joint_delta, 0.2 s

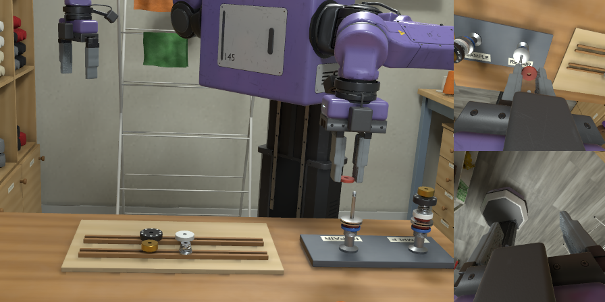R joints 170 -16 -25 131 41 -57 -25, 361 -340 219, 0 0 -100, 0 -100 0, 94. L joints 101 98 80 121 -55 -111 106, 378 433 148, 1 0 -100, 73 -68 1, 25. Torso joints 759. Base. Camera 1221 926 420, -72 -65 -25, -68 73 5

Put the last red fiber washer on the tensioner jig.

R499500500499500501500500 L494529486510479514474476 B500500500
